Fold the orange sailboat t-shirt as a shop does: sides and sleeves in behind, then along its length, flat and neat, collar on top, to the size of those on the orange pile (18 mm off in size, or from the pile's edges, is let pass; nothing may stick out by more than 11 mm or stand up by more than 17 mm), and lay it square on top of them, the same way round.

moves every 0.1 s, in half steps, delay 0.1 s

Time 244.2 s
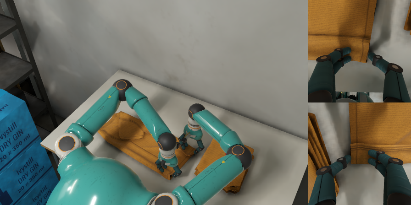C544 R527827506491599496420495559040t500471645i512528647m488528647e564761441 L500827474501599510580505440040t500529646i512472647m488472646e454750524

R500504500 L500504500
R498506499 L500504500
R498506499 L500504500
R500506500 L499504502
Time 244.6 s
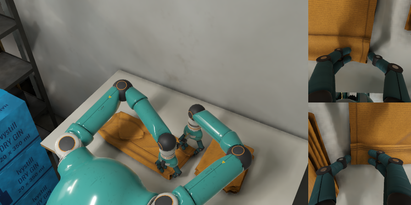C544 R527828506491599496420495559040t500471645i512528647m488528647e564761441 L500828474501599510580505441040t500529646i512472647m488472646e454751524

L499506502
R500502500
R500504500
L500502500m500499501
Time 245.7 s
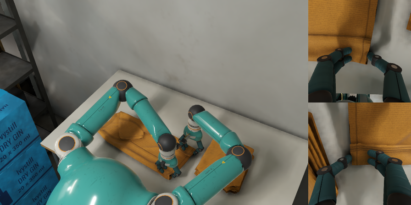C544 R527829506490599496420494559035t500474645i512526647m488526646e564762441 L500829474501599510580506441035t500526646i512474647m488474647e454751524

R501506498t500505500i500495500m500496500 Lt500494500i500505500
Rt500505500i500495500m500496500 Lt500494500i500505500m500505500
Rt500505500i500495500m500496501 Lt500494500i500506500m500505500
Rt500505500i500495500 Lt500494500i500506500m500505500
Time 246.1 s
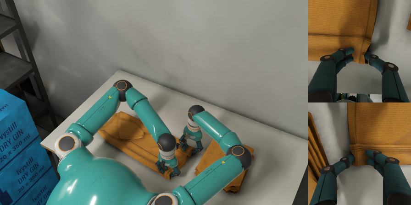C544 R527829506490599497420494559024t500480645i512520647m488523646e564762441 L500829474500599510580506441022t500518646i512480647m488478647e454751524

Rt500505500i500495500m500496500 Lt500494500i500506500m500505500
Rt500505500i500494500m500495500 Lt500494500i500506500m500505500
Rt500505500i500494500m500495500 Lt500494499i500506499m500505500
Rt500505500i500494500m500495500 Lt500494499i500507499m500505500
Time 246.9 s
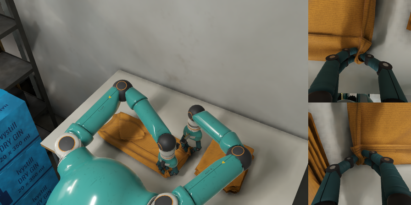C544 R527829506490599497420494559009t500489646i512512648m488517647e564762441 L500829474501599510580506441007t500509647i512488648m488483647e454751524

Rt500504498i500496498m500499499 Lt500481490i500517493m500516495
Rt500515493i500487494m500490496 L503504500t500471483i500524488m500523490
Rt500525486i500479490m500481493 Lt500470481i500526486m500523489
R501504498t500531480i500473486m500476489
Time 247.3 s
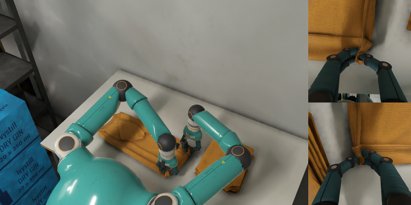C544 R527829506490599497420494559005t500491646i512511648m488516646e564762441 L500829474501599510580506441002t500507645i512489647m488486646e454751524

R501504498m500478490 L500504500i500525487m500522490
R501506498
hold
hold
hold
L500506500
hold
L500504500
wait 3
R503508500
hold
R501506498
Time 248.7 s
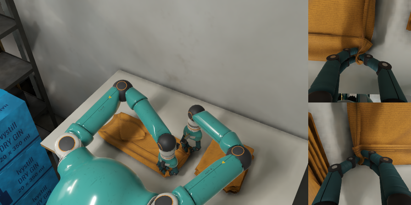C544 R527829506490599497420494559001t500493645i512510647m488513645e564762441 L500829474501599510580505441002t500507645i512489647m488487646e454751524

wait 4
R503500500500500497500 L500500500500500497500
R503496500 L500494500
R501488498498500496500 L500486500497500498500
R500480500496500495500 L501480498495500497500
R500472500495500494500 L501474498495500494500
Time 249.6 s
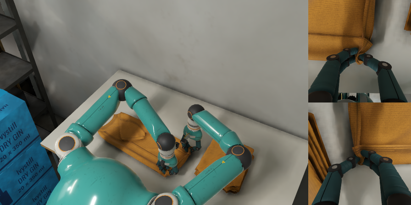C544 R527828505492600496420496559000t500494645i512510647m488513645e563761441 L500827474502600510580504441002t500507645i512490647m488487646e453750525

R500468500495500494500 L501468498496500492500
R501466498493500493500 L500464497496500492500
R501464498494500491500 L500464497495500494500
R504462498494500491500 L502462497493500493500
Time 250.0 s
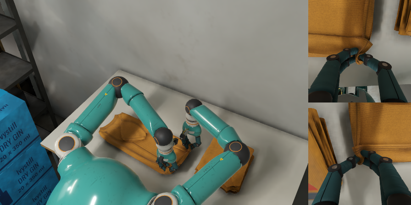C544 R527821505497600492420502559000t500494645i512510647m488512645e561757443 L500821473507600506580498441002t500507645i512490647m488487646e449748527

R504462498493500493500 L503462495493500493500
R505462496493500493500 L506462495495500494500
R507462493496500492500 L509462494495500494500
R511462491496502492500 L511462491496500492500
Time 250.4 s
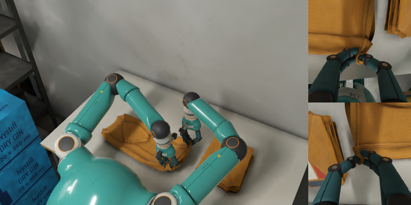C544 R528813504503599487420510559000t500494645i512509647m488512645e559753445 L501812472513599501580491441002t500507645i512490647m488487646e446745528

R514460490493500493500e491472499 L514460488494500491500
R515462489493500493500e492472497 L516462487493500493500
R516464487494500491500 L516464487495502494500
R519466487496500492500 L518468486495500494500
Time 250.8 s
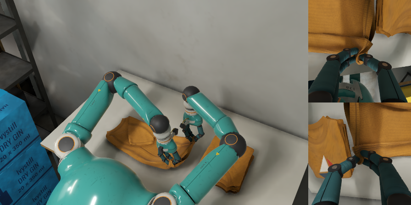C544 R531804502508598483421516559000t500493645i512509647m488512645e557747444 L504804470518598497579484442002t500507645i512490647m488487646e444742528

R520470485495500494500 L520470485495500494500
R520472485496500495500 L520472485496500495500
R520474485498500496500e502474484 L522472483498500496500e510484485
R523476482497500498500e499466480 L523474482498500496500e513482482
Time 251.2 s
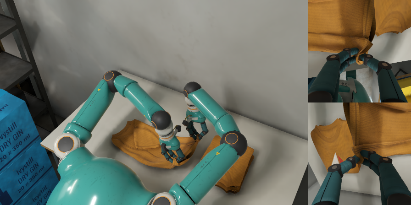C544 R536796499513597480422522558000t500493645i512509647m488512645e558742441 L509796466523597494578478442001t500507645i512490647m488487646e446739525

R524476480497500498500e502472480 L524476480498500496500
R525478481498500496500 L524480480
R524482483e504480481 L525482481498500496500
R520486485498500499500e501478481 L523486485
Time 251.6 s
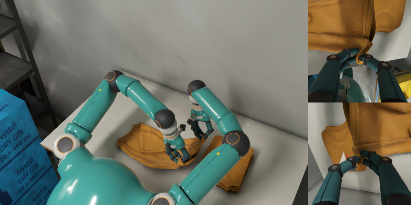C544 R540792495515597479422525558000t500493645i512509647m488512645e558738438 L514792463525597493578476442001t500507645i512490647m488487646e449736522

R516488487498500499500e502484484 L518488486
R514492490e503492490 L513492489498500499500
R510494493500500497500 L510494493
R505496496
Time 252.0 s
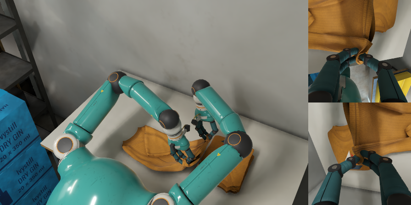C544 R544789492516596478422526558000t500493645i512509647m488512645e559734434 L518789459526596492578474443001t500507645i512490647m488487646e452736519

L501498498
hold
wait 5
R496498502 L496498502
R494496505500500503500 L494496505502500501500
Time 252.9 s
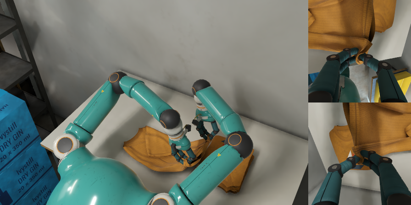C544 R545789491516596478423526558000t500493645i512509647m488512645e559734434 L518789459526596492578474443001t500507645i512490647m488487646e452735519

R489494509 L489496509
R486494510502500504500 L485494511502500504500
R481494513502500504500 L482492514502500504500
R480492515504500505500 L481490513504502505500
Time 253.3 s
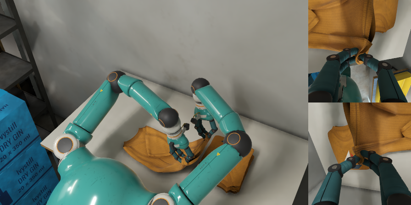C544 R543788493514597479422524558000t500493645i512509647m488512645e558734435 L516788461525597493578476442001t500507645i512490647m488487646e451735520

R477492518504500505500 L476492517504502505500
R473490520505500506500 L473490520505500506500
R468490524505500506500 L471492524504500508500
R467492526504500508500 L468492524504500508500
